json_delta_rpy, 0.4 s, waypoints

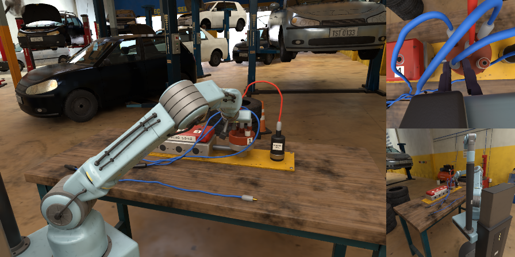R 714 -110 166, 65 31 -69, 43 -90 0, 20. Base. Camera -201 -666 529, 72 61 -33, 63 -78 -5

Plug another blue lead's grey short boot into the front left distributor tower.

{"arm": {"position": {"x": -1.4, "y": 2.7, "z": 0.3}, "rotation": {"roll": 0.1, "pitch": 0.5, "yaw": 0.0}, "grip": 0.42}, "base": {"forward": -0.2, "left": 0.5, "turn_left": 0.0}}
